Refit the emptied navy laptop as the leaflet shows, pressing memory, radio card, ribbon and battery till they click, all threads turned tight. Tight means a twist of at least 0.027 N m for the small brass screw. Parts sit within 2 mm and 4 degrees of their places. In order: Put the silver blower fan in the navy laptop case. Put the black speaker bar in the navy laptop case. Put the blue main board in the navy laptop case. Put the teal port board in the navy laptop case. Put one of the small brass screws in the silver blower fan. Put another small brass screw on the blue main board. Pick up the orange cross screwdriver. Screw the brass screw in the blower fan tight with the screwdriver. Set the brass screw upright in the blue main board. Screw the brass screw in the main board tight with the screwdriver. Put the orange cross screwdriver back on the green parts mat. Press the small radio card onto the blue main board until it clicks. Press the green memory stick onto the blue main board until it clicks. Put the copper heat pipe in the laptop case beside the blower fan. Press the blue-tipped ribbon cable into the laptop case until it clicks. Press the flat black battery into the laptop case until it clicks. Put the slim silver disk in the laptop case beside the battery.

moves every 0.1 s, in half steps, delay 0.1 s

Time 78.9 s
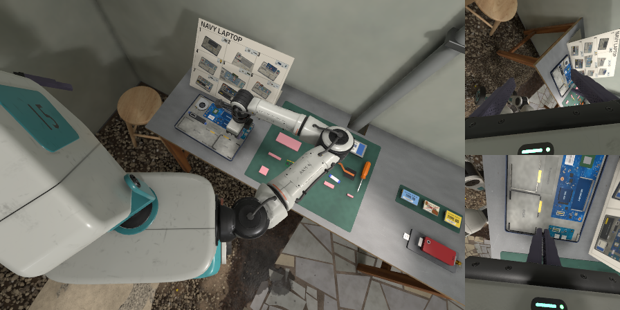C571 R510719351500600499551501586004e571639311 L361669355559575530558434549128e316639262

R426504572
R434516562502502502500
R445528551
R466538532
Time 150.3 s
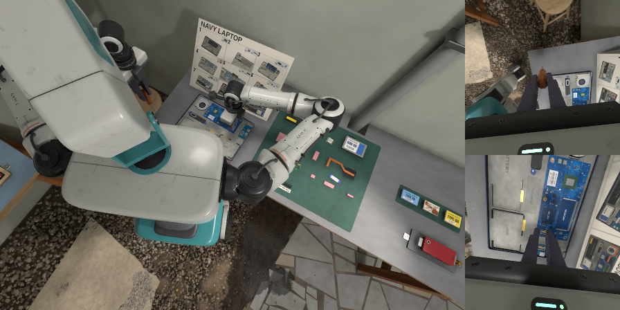C571 R506725363500600500548499588015e573641333 L423680371499600500549500587020e350622355

R469500514498494502500
R438502529498486502500
R424502536500484500500
R424504534500484500500
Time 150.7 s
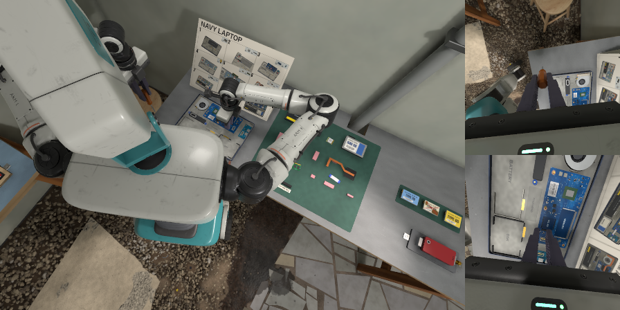C571 R499725366500600499544501590015e567642338 L423680371499600500549500587020e350622355

R442514525500488500500
R465522516502492500500
R486520507
R496512502
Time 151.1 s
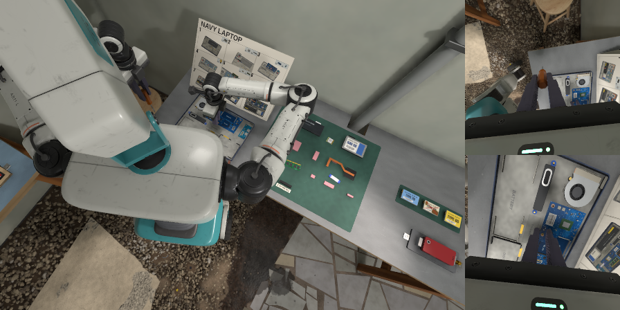C571 R487728372500600499535500594015e555644347 L423680371499600500549500587020e350622355

R500506500500500502500
hold
hold
hold
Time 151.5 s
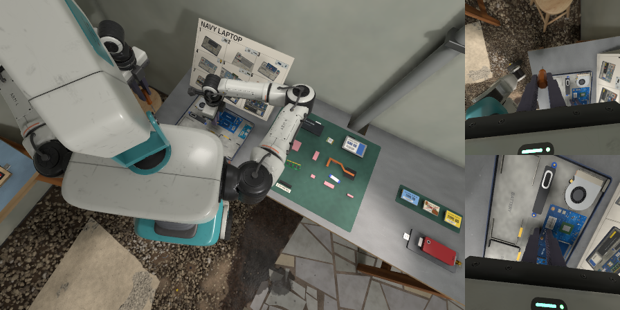C571 R486730372499600500535501594015e555646347 L423680371499600500549500587020e350622355

R500500500500500500485
hold
hold
hold
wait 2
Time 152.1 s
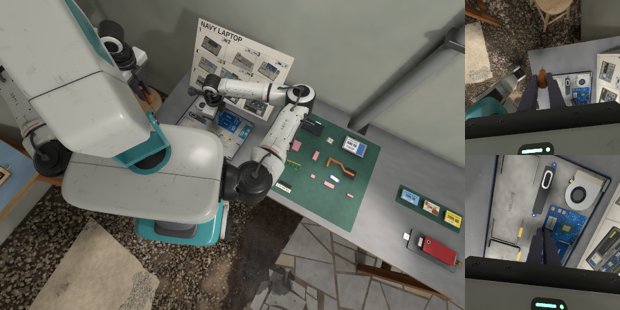C571 R486730372499600500535501594004e555646347 L423680371499600500549500587020e350622355

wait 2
R498498500
R498494502502500502500
R498490502505502512500
R500488500511504525500
R502490498512506531500e565502452
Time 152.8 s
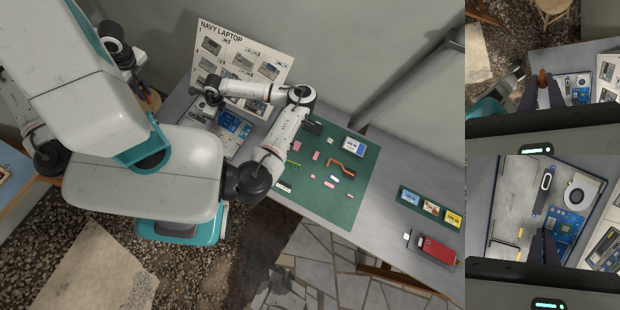C571 R486728372496600502535500594004e558645346 L423680371499600500549500587020e350622355

R502492500512506531500
R502494500512504529500
R502494500514504529500
R502496500514504531500
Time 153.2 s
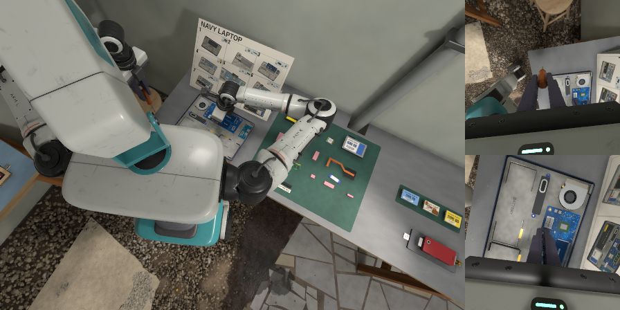C571 R486726372471595513539499592004e574648331 L423680371499600500549500587020e350622355

R504496500512504531500
R504498500512504531500
R502498498512506531500
R502498498514506531500
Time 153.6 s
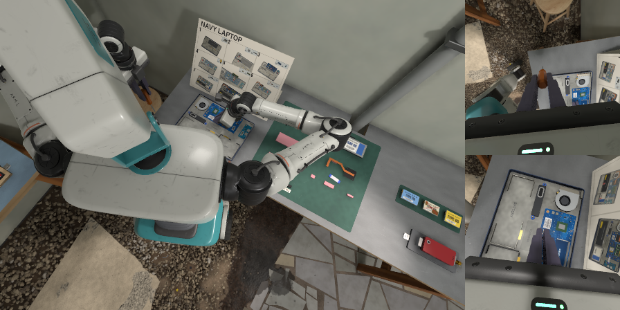C571 R487726372453586522542500591004e581650320 L423680371499600500549500587020e350622355

R504498500512504527500
R504498500507502516500
hold
hold
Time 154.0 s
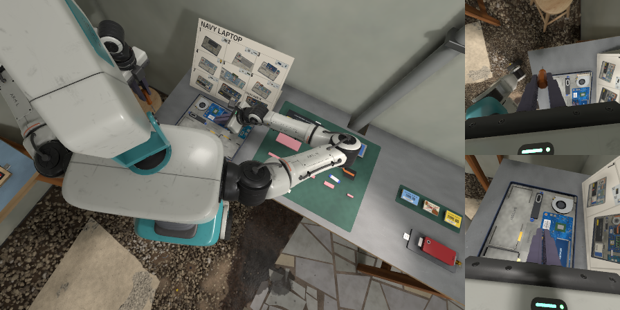C571 R488725372439573530545501589004e586652309 L423680371499600500549500587020e350622355

R498502500500500500500
hold
hold
R500504498
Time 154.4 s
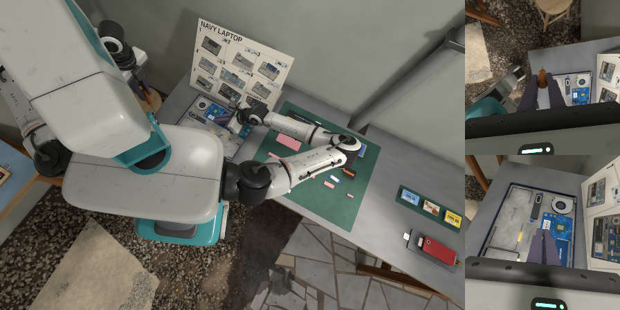C571 R487725372439573531545501589004e586652309 L423680371499600500549500587020e350622355

R498508498
R498510500
R500510500
R502508500
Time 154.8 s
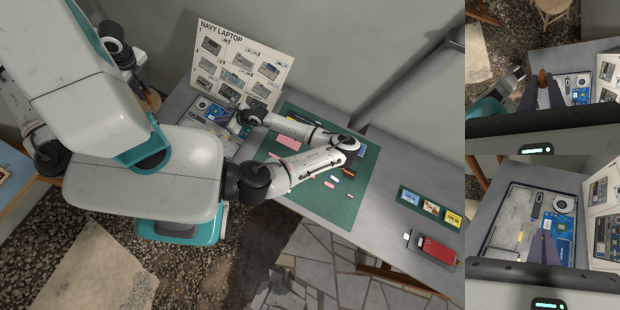C571 R487727372439573531545501589004e586653310 L423680371499600500549500587020e350622355

R500506500
hold
hold
R500502500500500500511
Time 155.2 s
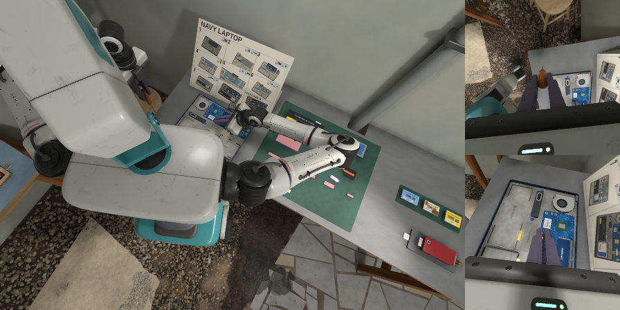C571 R487728372439573531545500589004e586653310 L423680371499600500549500587020e350622355

hold
hold
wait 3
R502498500
R504492500
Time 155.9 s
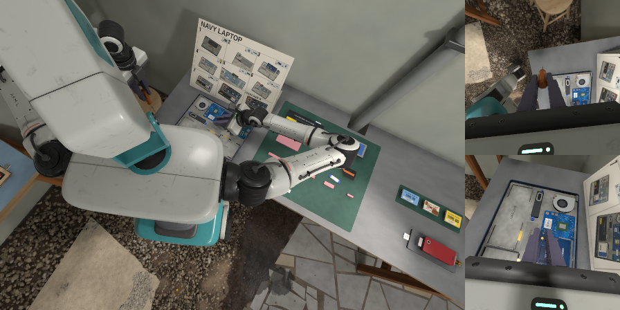C571 R487728371439573531545500589015e586653310 L423680371499600500549500587020e350622355

R512466497500498500500
R527442492500494500529 L506500498
R553436487500488500500 L534504498500502500500
R573438484500484500500 L566508500500506500500
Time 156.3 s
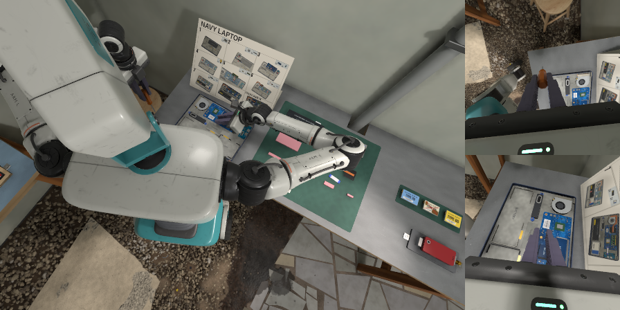C571 R490721371438573529543500590015e588649306 L423680371499600500549500587020e351622356

R583440483500482502500 L590512501500508500500
R585442481500482502500 L602514500500508498500
R585442481500482502500 L606514498502508498500e596494538
R585442481500482502500 L606514498502508498500e600492530
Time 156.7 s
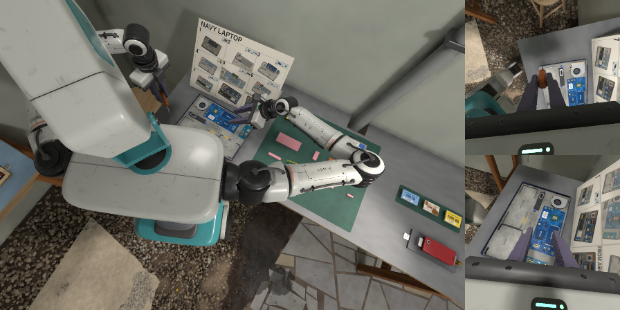C571 R510706366434573521531500595044e593640288 L444683371499600500554501584020e373621367

R583444481500482502500 L608512500500508498500e601496522
R577448482500482502500 L606514500500508498500
R565456486500482502500 L606514500502508498500
R551468487500484502500 L606514500502506498500
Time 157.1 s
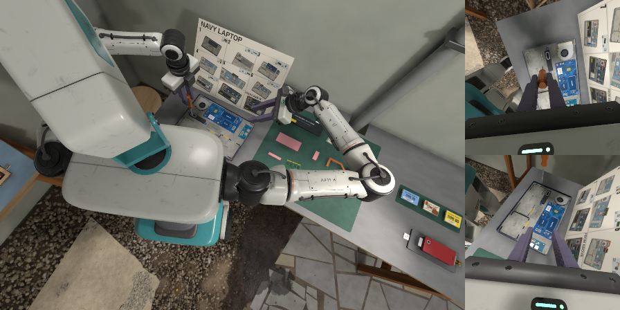C571 R526695363431571513519500598044e594638282 L465686371499600500559501581020e390621370

R529484492500490502500 L598518500500506498500
R508496498 L584524501500508498500
L554532501500508498500
L524536501502508498500
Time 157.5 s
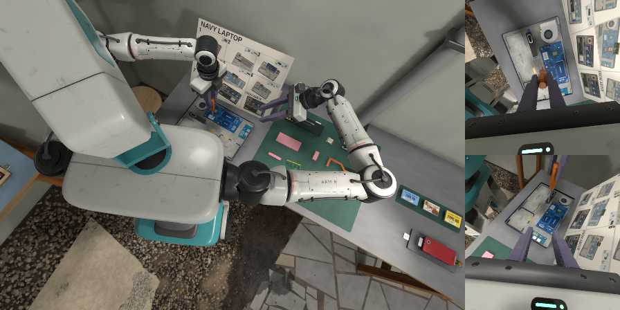C571 R533691361429570508512500599044e594637282 L486690371499600500563501578020e412624369

R500500500 L506524502
L502508500
hold
hold
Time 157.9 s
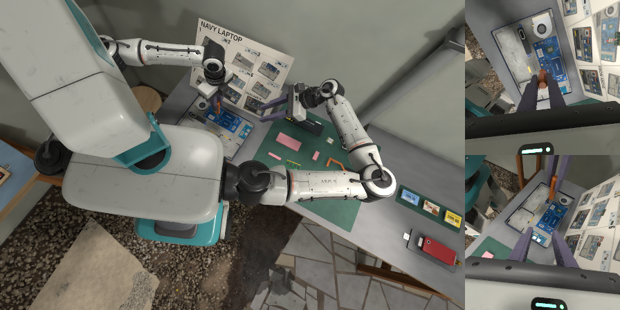C571 R533691361429570508512500599044e594637282 L490695371500600501566500575020e414627369

L500510498498500500500
L500520498
L500520500
L498514500e502498500
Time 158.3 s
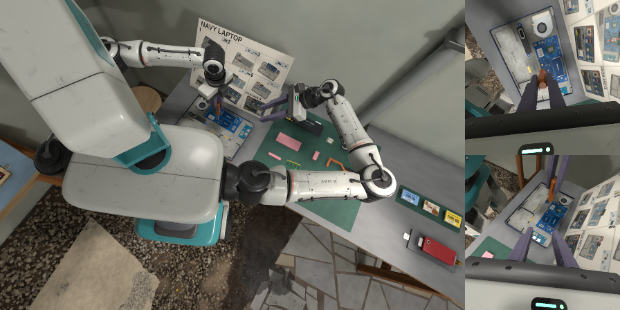C571 R533691361429570508512500599044e594637282 L490698371500600500566500575020e414628369

L498510500
L498508502
L498508502
L500508502
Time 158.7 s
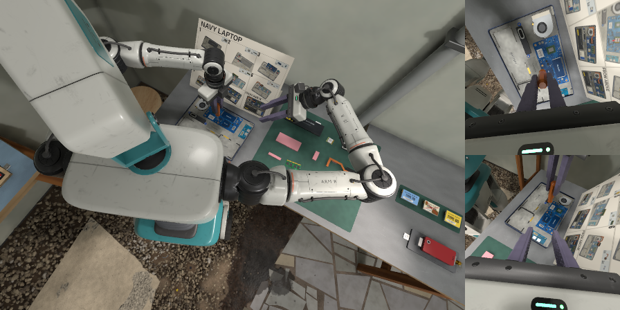C571 R533691361429570508512500599044e594637282 L489700371500600500566500575020e414629369

hold
hold
L500508500500550500500
L500508502500600500500
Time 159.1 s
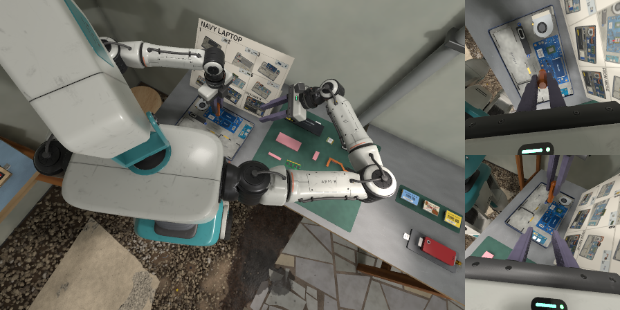C571 R533691361429570508512500599044e594637282 L489700371500600499569500572020e414629369

L502508502500618500500
L502508502502620500500e500504500
L502508500502620500500
L502508502502620498500
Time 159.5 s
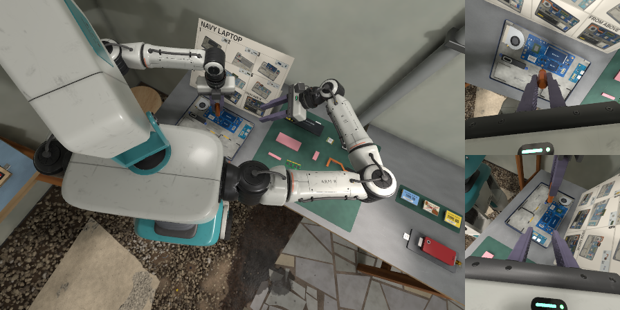C571 R533690361429570508512500599044e594637282 L490700371499600500600501493020e415630369

L502506502500620498500e496506502
L502506502500618498500
L502508502502618498500
L502508500502620498500
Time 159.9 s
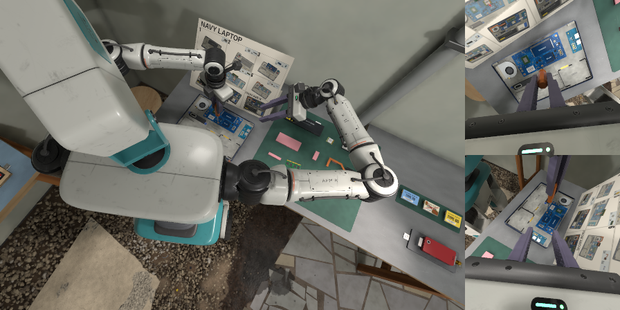C571 R533691361429570508512500599044e594636282 L490700371499600500557500418020e415631369

L504508500500620498500e498504500
L504508500500620498500e500504500
L502506500500620498500e494508502
L502506500500620496500
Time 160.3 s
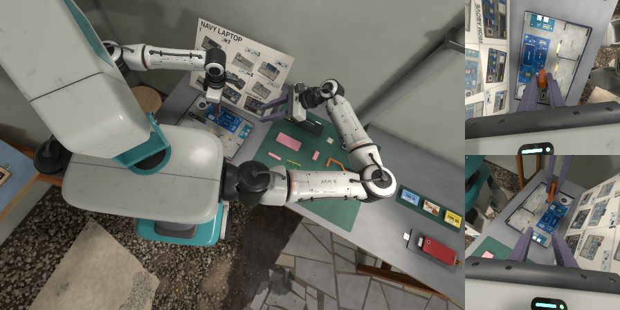C571 R533691361429570508512500599044e594637282 L490700370499600500471500404020e415632369

L500506500500620498500
L500506500500618498500e496502500
Re502508500 L500506500500618498500
L500506500500620498500
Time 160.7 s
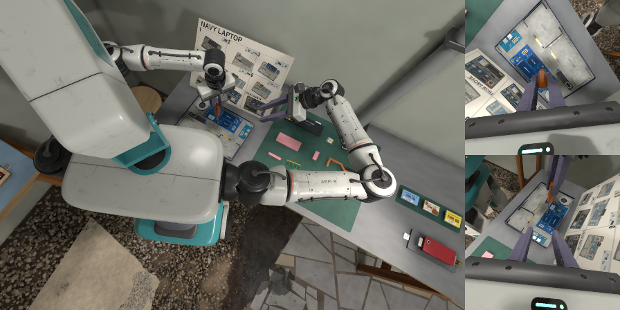C571 R533691361430571508512500599044e594637282 L490700370500600500407500463020e415632369

L500506500500620498500
L500506502500618500500
L500506502500618500500
L500506502500612498500e494504502
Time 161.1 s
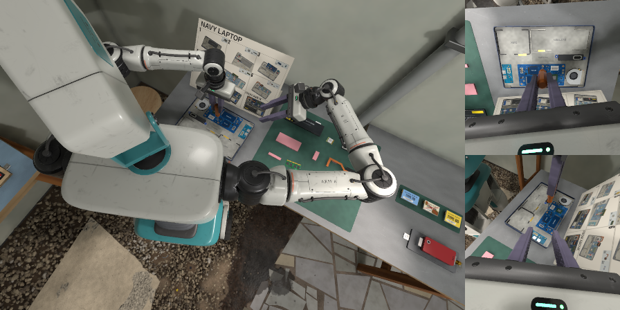C571 R533691361429570508512500599044e594637282 L489700370499600500419500559020e415634370

L500502502500570498500
L502496500500516498500
R500502500 L502496500500454500500
L502496500500406500500
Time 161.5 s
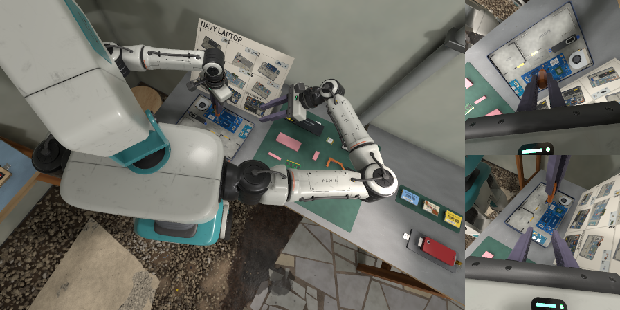C571 R533691361429570508512500599044e594636282 L489699370500600500435500576020e414633370

L500498500500386500500e498494500
L500500500500384500500
L502500500500382500500
L502500500500382500500e506490498
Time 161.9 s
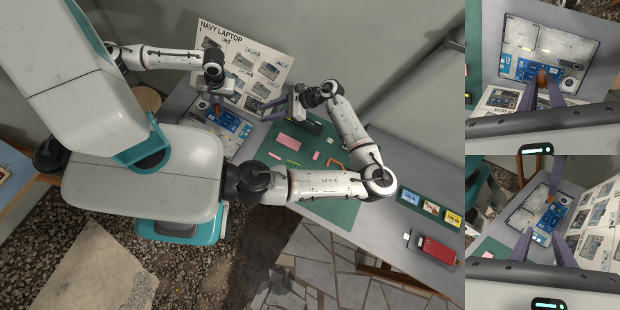C571 R533691361429570508512500599044e594636282 L489699370501600500400501502020e414633370

L502500500500382502500
L502498500500382500500
L500498500500382500500
L500500500500382500500
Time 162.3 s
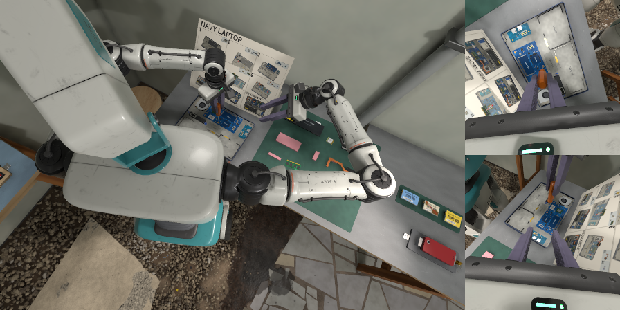C571 R533691361429570508512500599044e594638282 L490699371500600500436501423020e415632369

L500500502500382500500e500494500
L500500502500382500500
L500500502500382500500e498494500
L500502500500382500500
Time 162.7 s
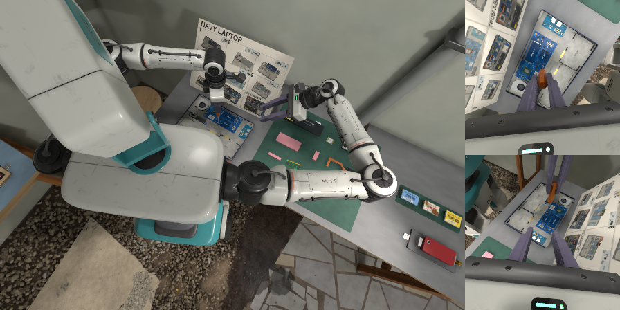C571 R533691361429570508512500599044e594636282 L490699371500600500531500405020e415631369

L500500500500382500500e502492498
Re500506500 L498500500498382500500
L498498502498382500500
L498498502500380500500
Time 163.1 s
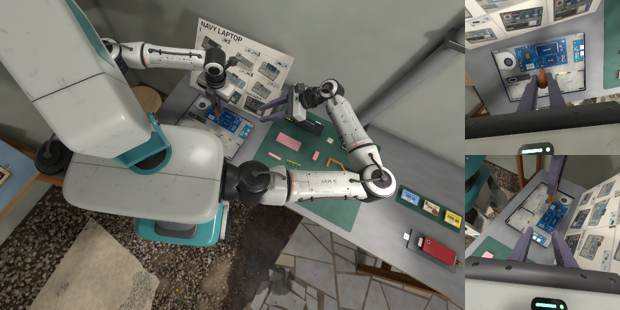C571 R533690361429570508512500599044e594637282 L490699371500600500594500465020e415629369

L498502500500382500500
L500500500500382500500e496492500
L500500498500382500500
L500500498500390500500
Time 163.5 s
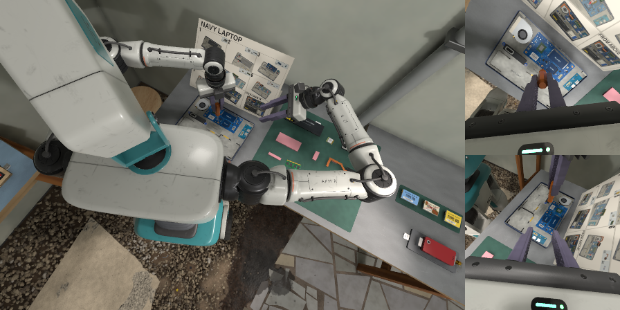C571 R533691361429570508512500599044e594637282 L489699371500600500591500542020e415629369

L498506500500432500500
L498510500500476500500
hold
hold
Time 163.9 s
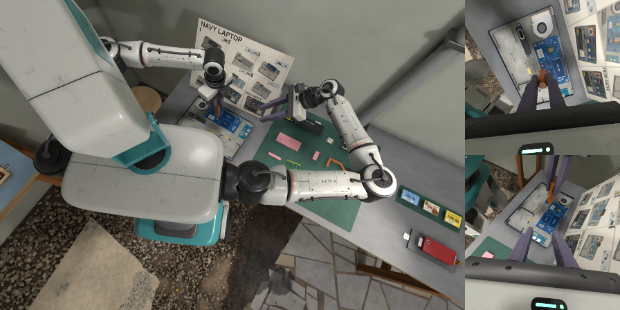C571 R533691361429570508512500599044e594637282 L489700371500600500566500575020e414628369

hold
L500506500500550500500
L502506502500600500500e500506500
L502506502500618500500
L502506502500620500500
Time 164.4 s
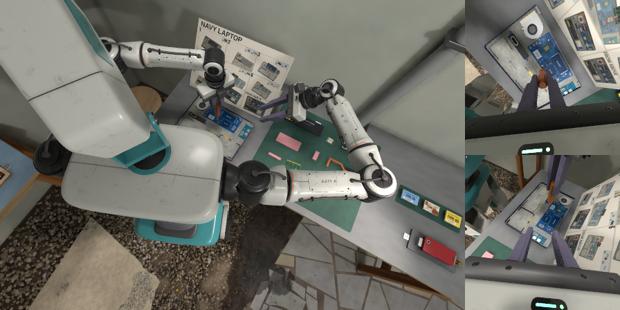C571 R533691361429570508512500599044e594637282 L489700371500600500588500547020e415629369

L502506502500622498500e502502500
L502506500500622498500
L502506500502620498500
L502506500502620498500
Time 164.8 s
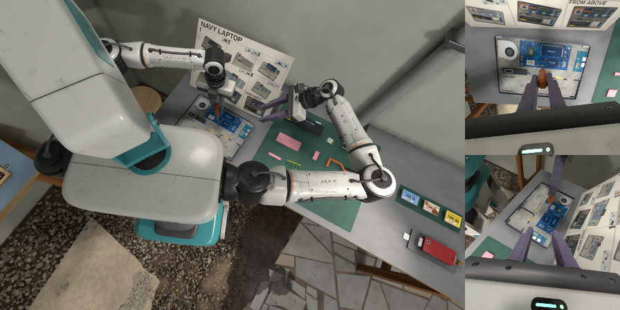C571 R533691361429570508512500599044e594637282 L489700371500600499592500460020e415630369

L502506500500620498500e498506502
Re500496502 L502506500500620500500
L502506500500620500500
L502506500500620498500e500502500
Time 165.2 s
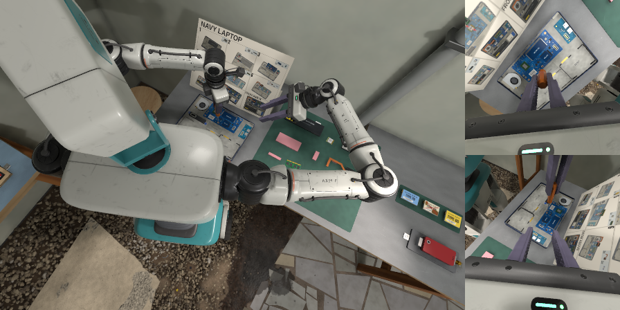C571 R533690361429570508512500599044e594636282 L490700371500600500526500404020e415631369

L500506500500620498500
L500506500502620498500
L500506500502620498500
L500506502500620498500e496504502
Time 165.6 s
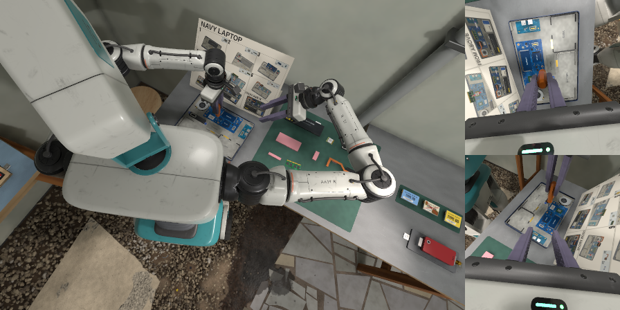C571 R533691361429570508512500599044e594638282 L490700370499600500441500420020e415632369

L502506502500620498500
L502506500500618498500
L502506500500618498500
L500506502500620498500e492504502
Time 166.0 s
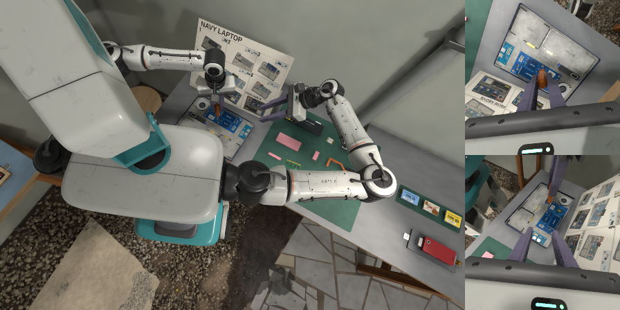C571 R533691361429570508512500599044e594637282 L489700370499600500400499496020e415633369

L500506502500620496500
L502506502500612498500
L502500500500570498500
L502496500500516498500
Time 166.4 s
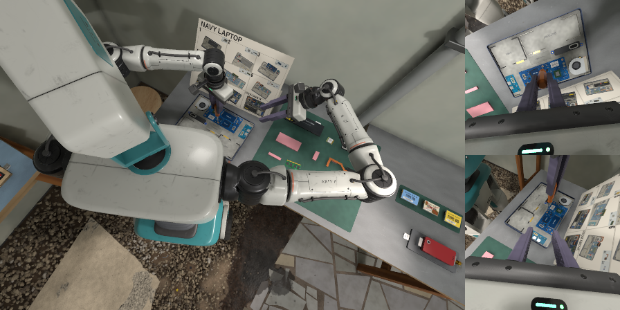C571 R533691361430570508512500599044e594637282 L489700370499600500433500574020e415633370

L502496500500454498500e500488500
L502496500500408500500
L502498498500388500500
L502500500500382500500
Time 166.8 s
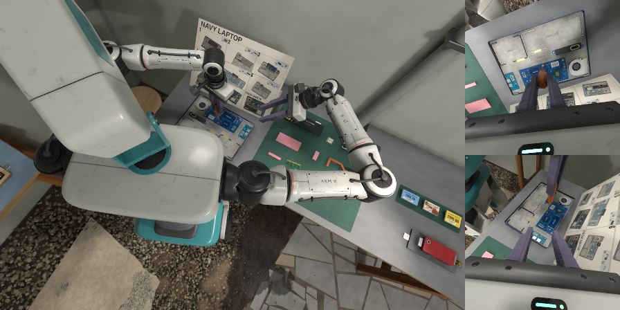C571 R533691361429570508512500599044e594637282 L489699371500600500416500555020e414632370

L500500500500382500500e500496500
L500500500500382500500
L500500500500382500500
L502500500500382500500e506492498
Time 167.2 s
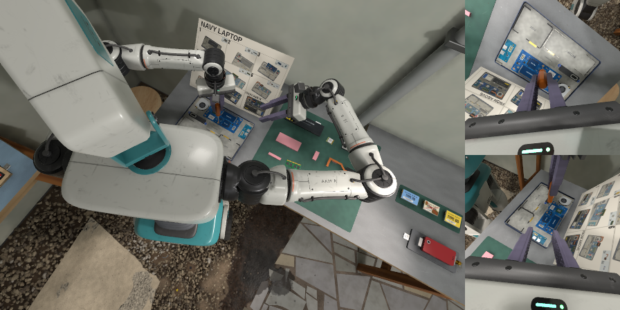C571 R533691361429570508512500599044e594637282 L490699371500600500409501458020e414632370

L502500500500382500500
L500500502500382500500
L500500502498382500500e500496500
L500500502498380500500
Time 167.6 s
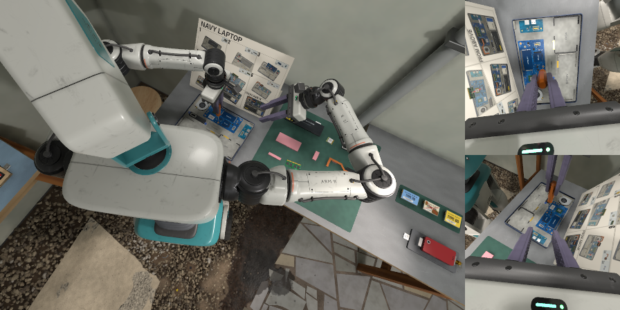C571 R533691361429570508512500599044e594637282 L490699371500600501465501406020e415631369

L500500500500382500500
L500500500500382500500e504490498
L500498500500382500500
L498498502500382500500
